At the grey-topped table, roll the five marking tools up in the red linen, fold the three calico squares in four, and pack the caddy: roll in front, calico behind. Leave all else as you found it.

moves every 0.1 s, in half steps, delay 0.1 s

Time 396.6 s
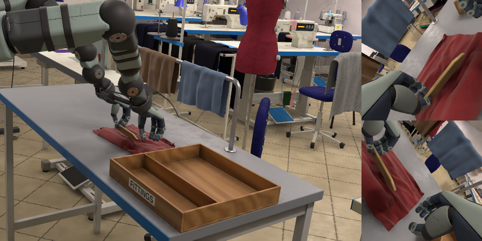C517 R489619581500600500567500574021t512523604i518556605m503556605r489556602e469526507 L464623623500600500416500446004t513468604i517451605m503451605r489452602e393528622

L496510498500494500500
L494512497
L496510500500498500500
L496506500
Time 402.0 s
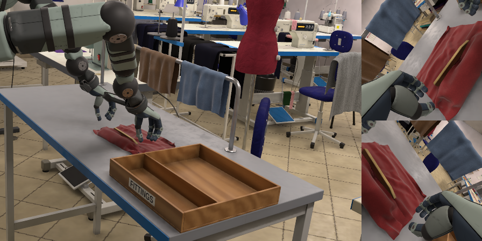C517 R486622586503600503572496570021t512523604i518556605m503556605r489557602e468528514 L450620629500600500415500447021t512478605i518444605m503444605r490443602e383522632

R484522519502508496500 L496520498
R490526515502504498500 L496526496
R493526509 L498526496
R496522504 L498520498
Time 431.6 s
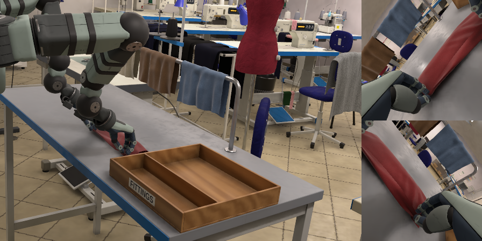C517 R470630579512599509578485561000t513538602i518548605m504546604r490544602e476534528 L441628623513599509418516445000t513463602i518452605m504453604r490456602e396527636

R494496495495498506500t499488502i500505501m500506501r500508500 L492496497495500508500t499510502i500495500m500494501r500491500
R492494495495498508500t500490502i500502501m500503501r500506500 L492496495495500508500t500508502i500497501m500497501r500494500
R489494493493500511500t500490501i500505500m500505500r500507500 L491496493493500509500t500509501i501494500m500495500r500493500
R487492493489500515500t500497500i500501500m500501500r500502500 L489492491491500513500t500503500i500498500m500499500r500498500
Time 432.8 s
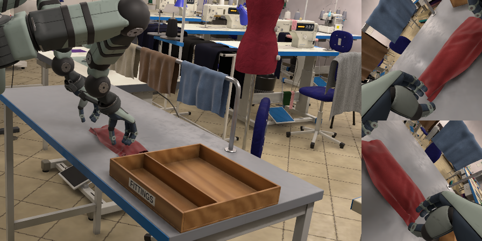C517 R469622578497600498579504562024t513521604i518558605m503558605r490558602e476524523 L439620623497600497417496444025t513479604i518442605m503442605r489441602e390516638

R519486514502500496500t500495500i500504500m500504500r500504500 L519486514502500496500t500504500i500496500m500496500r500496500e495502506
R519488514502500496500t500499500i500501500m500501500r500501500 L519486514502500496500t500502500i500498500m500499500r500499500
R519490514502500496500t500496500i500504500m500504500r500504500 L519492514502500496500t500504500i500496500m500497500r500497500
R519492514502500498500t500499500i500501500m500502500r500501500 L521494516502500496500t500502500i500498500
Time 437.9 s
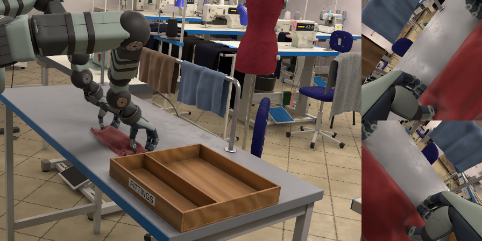C517 R484631589502600502579498562034t512516604i518562605m503563605r489561602e477533525 L454629633502600502417503444033t512483605i518439605m503437605r489440602e394527638

R498502498t500501500i500499500m500499500r500501500 Lt500498500i500501500m500501500r501500500
Rt501500500r500499500 L498506500t500494499i500501500m500501500r500502500
Rt501505500i500497500m500498500r500497500 Lt501490498i500504499m500503499r500503500
Rt500500501i500498500m500499500r500499500 Lt501486497i500507499m500504499
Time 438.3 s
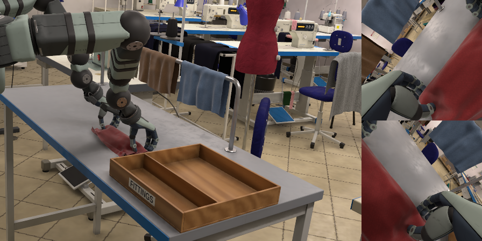C517 R484631589502600502579497562032t512517604i518561605m503562605r489560602e477533525 L454629633502600502417503444026t512479604i518442605m503439605r490442602e394527638

Ri500499500r500499500
Rt500505499i500497499m500498499r500497500 Lm500503500r500503500
R498504498t501511497i500493498m500496499r500495500 Lt500500501r500503500
Rt501515496i500492498m500495499 L496502498t499503501i500500501r500503500
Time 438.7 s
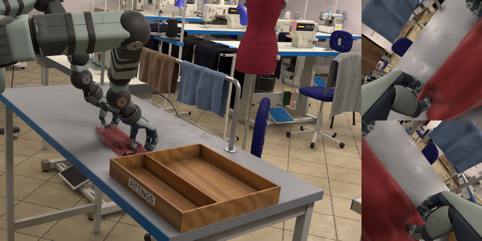C517 R484631589502600502579498562027t513519604i518557605m503560605r489557602e477533525 L454630633502600502417503444009t514467601i518448604m503443604r490446602e395528638

Rt500498501i500502501m500501501r500503500 L496504498t499505502i500499501r500503500
Rt500499501i500502501m500501501r500501500
R498502500t500502500i500499500m500499500r500498500 L496506500t499505502r500502500
Rt500502500i500497500
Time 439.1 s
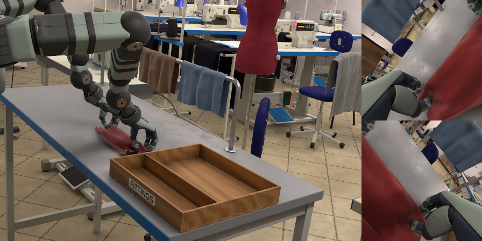C517 R484631589502600502579497562018t513526603i518555605m503558605r489556602e477533525 L454630633503600502417503444010t513468602i518448605m503444604r490449602e395528638

Rt500500501i500498500m500498500r500496500
Rt500498501i500501500r500499500 Lt500506502i500498501
R500504498t500496501i500502500m500501500r500502500 Lt499508502i500497501m500500501r500497500
Rt500494501i500504500m500501500r500505500 Lt499510502i500495501m500499501r500493500
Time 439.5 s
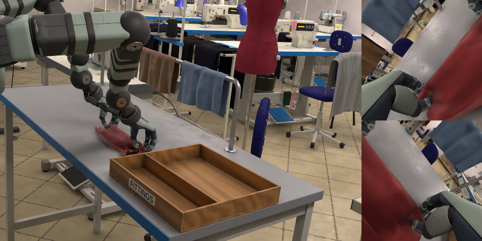C517 R484631589502600502579497562015t513528603i518554605m503556605r489553602e477533525 L454630633503600502417503444010t513469603i518448605m503444605r490450602e394528638

R498506498t500493501r500505500 L496506498m500498501r500493500
Rt499493502i500503501 Lt499510502i500495500r500495500
R496504498t499492502 L496506498t500510502i500496500m500499500
Rt499491502 Lt500511502
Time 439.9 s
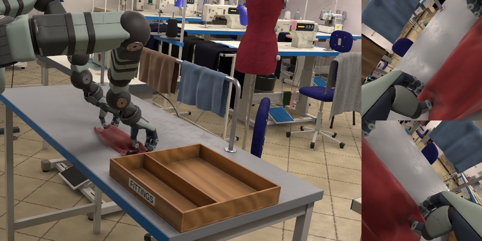C517 R484631589502600502579497562019t513525604i518558605m503557605r489557602e477533525 L454629633503600502417503444018t513473603i518442605m503443606r490443602e395527638

Rt499491502 Lt500511502i500499500
Rt500496501i500499500m500499500r500499500 L494506497i500502500m500501500r500501500
hold
R496504496t500499500i500498499m500501500r500497500 L494506499t500501501i500503500m500502500r500502500
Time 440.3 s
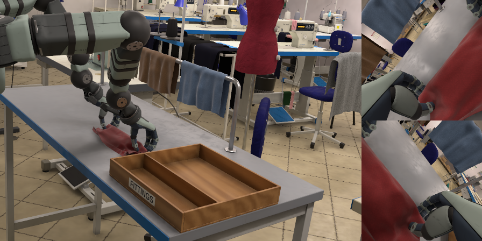C517 R484631589502600502579497562021t512523604i518557606m503556605r489557602e477533525 L454629633503600502417503444022t512478604i518443605m503443605r490443602e394527638

Rt500504499i500496499m500499500r500494500 Lt501495499i500503499m500502499r500505500
Rt500500501i500498500r500499500 Lt501489498i500505499m500503499r500505500
R498504498t500501500i500499500m500499500r500498500 L496504500t501485496i500507498m500504499r500505500
Rt501506498i500497499m500498499r500498500 L498504500
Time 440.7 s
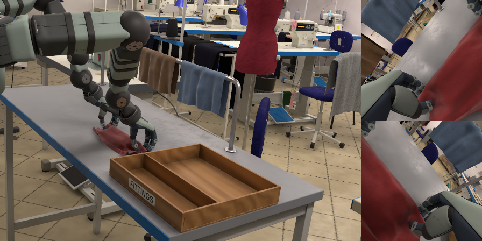C517 R484631588502600502579497562018t513525604i518555605m503556605r489554602e477533525 L454629633502600502417503444010t513470603i518448604m503446605r490448602e394527638

Rt501512496i500493498m500496499r500496500 Lt500494498r500502500
Rt501510497m500497499 L500502498t500501500i500500501r500502500
Ri500496499 L498502498t500504502i500499501
R498502498t500501500i500499500 Lt499505502i500498501r500502500
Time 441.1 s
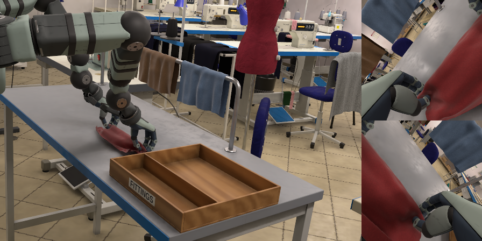C517 R484632588502600502579497562004t514535601i518549603m503553604r489550602e477533525 L454630633502600502417503444003t513465602i518451604m503448604r490451602e394527638

Rt500497502i500501501m500500501r500499500 L496504498t499505502m500500501
R498502500t499496502i500502501
R498504500t499495502m500501501r500499500 L498506500r500501500
Rm500500501r500498500 L498506500500500500500t500505502
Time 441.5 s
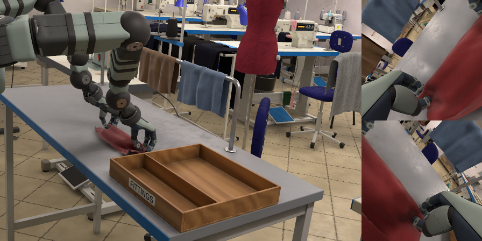C517 R484631589502600502579497562005t513534602i518550604m503552604r489549602e477533525 L454630633503600502417503444005t513467602i518449605m503449605r490452602e395528638

Rt500495502
Rr500499500
Rt499494502i500502501m500501501r500503500 L496506498t500506501i500498500m500498500r500497500
Rt499493502r500505500 Lt500507502i500499501r500495500
Lr500495500
R496504496i500500501m500500501r500502500 Lt500505502i500499501r500499500
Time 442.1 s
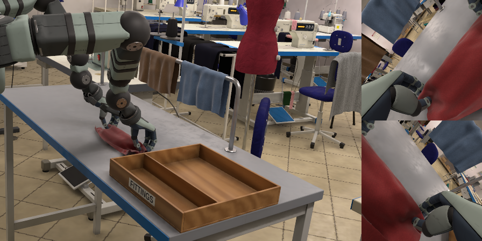C517 R484631589502600502579497562007t513532603i518551605m504552605r489551602e477533525 L454630633503600502417504444007t513468603i518448605m503447605r490449602e395528638

Lt500499500i500502499m500502500r500504500
Rt500494502i500499500 L496506498t501493498i500504498m500504499
Rt500494502 L496504498t501493498i500505498
Rt500497501i500497499m500499500r500497500 Lt501493498i500505499m500503499
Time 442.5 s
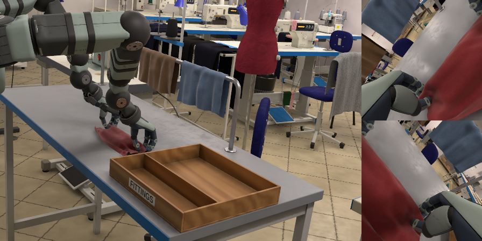C517 R484631589502600502579497562009t513530603i518551606m503552606r489552602e477533525 L454630633503600502417504444002t513465602i518450604m503449604r490452602e395528638

R496504496t500503499i500495498m500498499r500494500 L498504500t500494498r500501500
Rt501508498i500492498m500496499r500493500 Lm500502500
Rt501509497i500493498m500496498 Lm500503500r500501500
Rt501508497i499495498 L496506498i499505498m500503499r500501500
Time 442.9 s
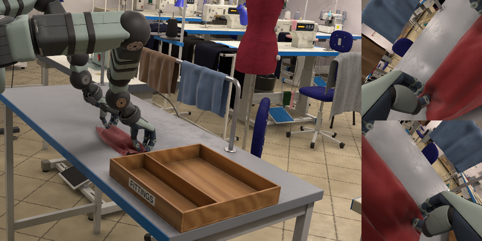C517 R484631588502600502579497562002t513533603i518546604m504549605r489547603e477533525 L454630633503600502417504444000t513464602i518451604m503450604r490453602e395528638

Rt501508497i499494498m500497499r500498500 Lt501493497r500501500
R498504500 Lr500501500
L496504500
Rr500499500 Lt501493498
Rt501506498i500495498 L496506500
Rt501508498i500494498
Rt501508497i500493498
Rr500499500 Lm500503499
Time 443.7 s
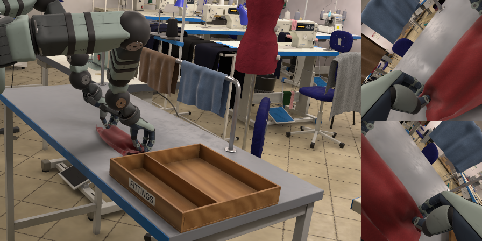C517 R484631588502600502579497562000t513534603i518546605m503547604r489543603e477533525 L454630633503600502417504444000t513463602i517450604m503451604r490454602e395528638

Rt501509497m500497499
Lr500501500
Ri499493497
hold
R498504498i499492497r500499499
L496504500
hold
L496506500
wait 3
R500500498 L496502500
R500496498 L496498500
R500492498500500498500m500497499 L498490502
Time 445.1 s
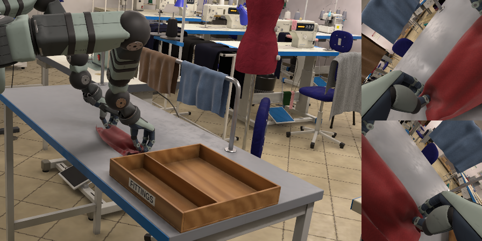C517 R484631588502600502579497562000t513534603i517546605m503547605r489542602e477533525 L454630633503600502417504444000t513463602i517450604m503452604r490455602e394527638

R498484498502500496500 L498484502502500498500
R498478500505502494500 L498478500504500496500i500507498
R500476500505502492500 L500474500505500492500
R500478500507500489500m501497499 L502474500507500489500t501493497
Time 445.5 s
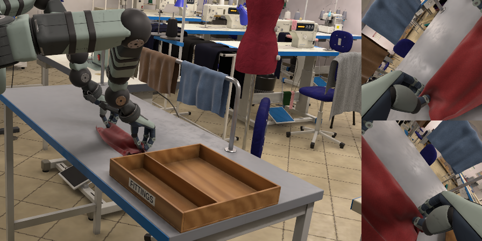C517 R484628588505600504579494561000t513534603i517546605m503547605r489542602e476531525 L454626633505600504417506444000t513463602i517450605m503452604r490455602e393524638

R500478500511500487500 L500476502510500485500
R502478500513500485500t501510496 L500476502512500483500
R502476502514500483500 L502476502512500483500
R502476502512500483500 L502478500512500483500
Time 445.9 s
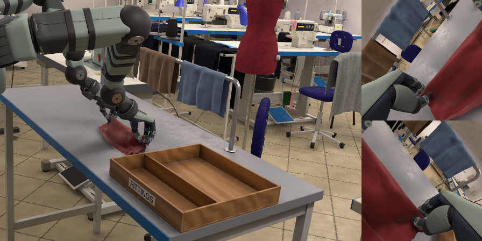C517 R485623589515598512578481560000t513534603i517546605m504547605r489542602e477529523 L454621634516598511419519445000t513463602i517451605m503452604r490455602e393522638

R502476502512500483500 L502478502512500483500
R502480502512500483500 L502480502512500483500
R502482502514500483500 L502480502512500483500
R502482502514500483500 L500482500512500483500
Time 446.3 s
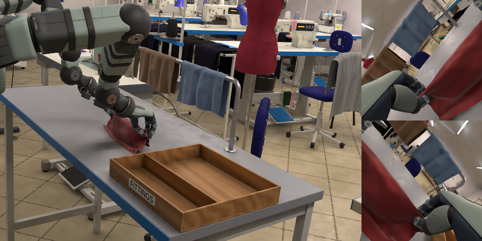C517 R486618590527594521574466558000t512534603i517546605m504547605r489542602e476529524 L456617635528594519422534448000t514463602i517451605m503452604r490455602e393522638

R500480502511500485500 L502482500512498483500
R500480502511500485500 L502480502512500483500
R502482502513500485500 L502482502510500483500
R502484502511500485500 L502484502510500485500
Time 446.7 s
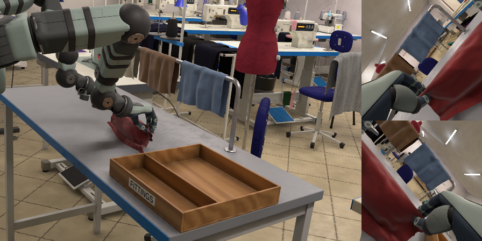C517 R488614591537588529570453554000t512534603i517546605m504547605r489542602e476528525 L457612636539588527427548451000t514463602i517451605m503452604r490455602e394524637

R500486502509500487500 L500486500507500489500
R498490500507500491500 L500488500507500491500
R498492500505500494500 L500492500505500492500
hold
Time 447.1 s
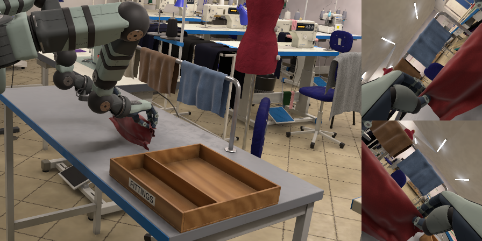C517 R488612591544583535565444551000t512534603i517546605m504547605r489542602e475528527 L458610637546583532431556454000t514463602i517451605m503452604r490455602e394525638

hold
hold
R498498500
hold
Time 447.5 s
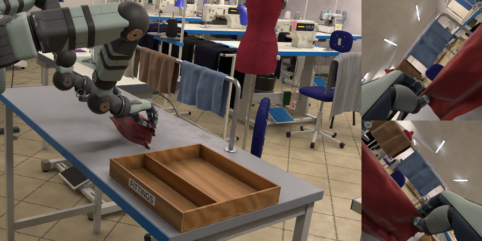C517 R488612591545582535565443551000t512534603i517546605m504547605r489542602e475528527 L458610637547582532432557454000t514463602i517451605m503452604r490455602e394525637

hold
hold
hold
hold
hold
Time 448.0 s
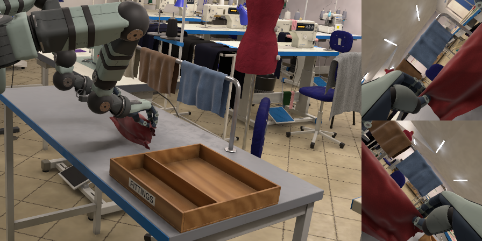C517 R488612591545582535565443551000t512534603i517546605m504547605r489542602e475528527 L458610637547582532432557454000t514463602i517451605m503452604r490455602e394525637

hold
hold
hold
hold
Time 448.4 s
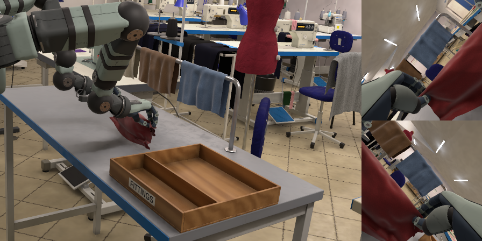C517 R488612591545582535565443551000t512534603i517546605m504547605r489542602e475528527 L458610637547582532432557454000t514463602i517451605m503452604r490455602e394525637

R496502498498500502500 L494504495498498502500
R492508495495500506500 L493508493495498506500
R489512493493498507500 L489510491495500510500
R485514490493498509500 L487512487493500511500
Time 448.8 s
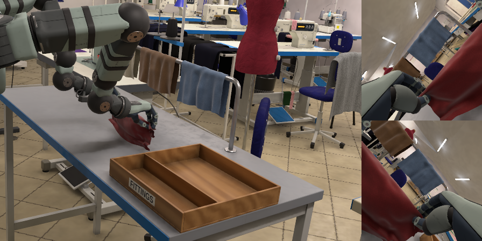C517 R487613590542585532567447553000t512534603i517546605m504547605r489542602e475528526 L457612636543585530430553452000t514463602i517451605m503452604r490455602e394526639

R481512488491500511500e512520477 L483512484491500513500
R481512488489500515500e515524465 L481512486491500513500
R481512486489500515500 L481510484491500513500
R479510486491500513500 L479508484490500515500
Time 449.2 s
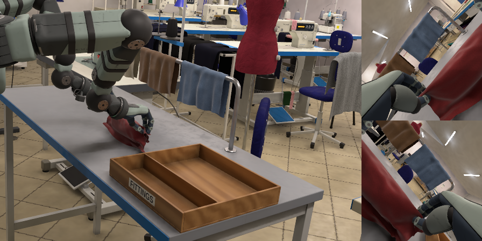C517 R483617588533591526571458556000t512534603i517546605m504547605r489542602e478533520 L453615633535591524425542449000t514463602i517451605m503452604r490455602e392527640

R479510486491500511500 L479508486490500515500
R479508486491500511500e505516488 L479508486491500513500
R479508486489500513500e505516490 L479508486491500513500
R479506484489500513500e503508494 L479506484491500513500
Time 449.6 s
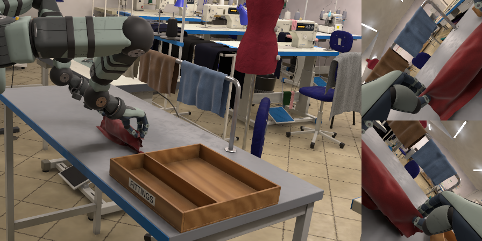C517 R479619585524595519575469559000t512534603i517546605m504547605r489542602e479536518 L449617630525595517421530446000t514463602i517451605m503452604r490455602e391526641

R479506484491500513500e502502498 L479506484491500513500
R479506486491502513500e500502502 L479506484491500513500
R481504488491502511500e498500502 L481506486493500511500
R483504488491500509500e500498502 L485504490495500510500
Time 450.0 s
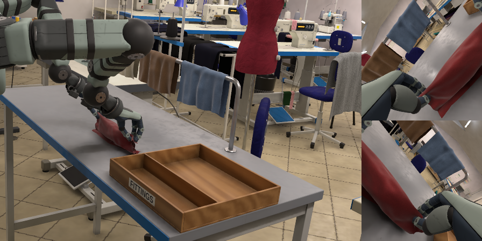C517 R475621582515598512577481560000t512534603i517546605m504547605r489542602e479536518 L444619627516598511419519444000t514463602i517451605m503452604r490455602e390525641

R487504491493500507500 L489504491495500508500
R490500495495500506500 L493502493495500506500
R494498497 L494500495
hold
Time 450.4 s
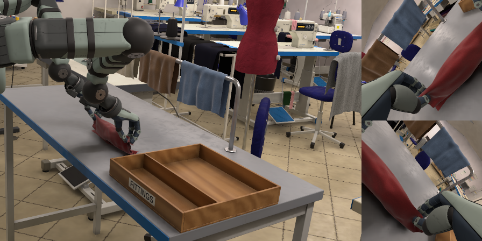C517 R473622580511599509578486561000t512534603i517546605m504547605r489542602e479536518 L443620625511599508418514444000t514463602i517451605m503452604r490455602e390524641

hold
hold
R500500500500500502500 L502500500500500502500
R504502504498500504500 L504502502498502504500
